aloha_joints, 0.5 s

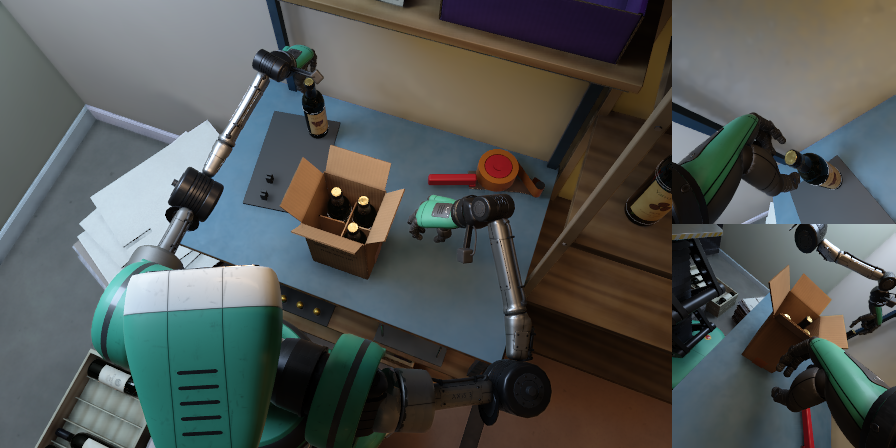R joints 50 64 -37 104 107 -86 -55, 422 -236 267, -1 1 -100, 3 100 1, 23, tips 15 28 125, 24 66 125, 6 65 125, -10 40 66, -22 39 59. L joints 72 10 -29 43 24 -66 12, 741 186 261, 8 0 -100, -100 1 -8, 32, tips 15 -14 124, 15 -79 125, 6 -43 74, -10 -40 66, -22 -40 59. Torso joints 332. Base. Camera -60 -300 1448, 34 21 -92, 36 -93 -8
[1.261, 0.170, -0.510, 0.752, 0.415, -1.154, 0.215, 0.34, 0.015, -0.014, 0.124, 0.015, -0.079, 0.125, 0.006, -0.043, 0.074, -0.010, -0.040, 0.066, -0.022, -0.040, 0.059, 0.880, 1.113, -0.654, 1.815, 1.872, -1.501, -0.954, 0.24, 0.015, 0.028, 0.125, 0.024, 0.066, 0.125, 0.006, 0.065, 0.125, -0.010, 0.040, 0.066, -0.022, 0.039, 0.059, 0.332, 0.000, 0.000, 0.000]

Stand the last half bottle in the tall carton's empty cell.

[1.230, 0.155, -0.514, 0.693, 0.404, -1.070, 0.210, 0.18, 0.016, -0.026, 0.123, 0.016, -0.066, 0.124, 0.006, -0.044, 0.074, -0.010, -0.040, 0.066, -0.022, -0.040, 0.059, 0.879, 1.113, -0.654, 1.814, 1.872, -1.500, -0.955, 0.23, 0.015, 0.028, 0.125, 0.024, 0.066, 0.125, 0.006, 0.065, 0.125, -0.010, 0.041, 0.065, -0.021, 0.040, 0.059, 0.332, 0.000, 0.000, 0.000]
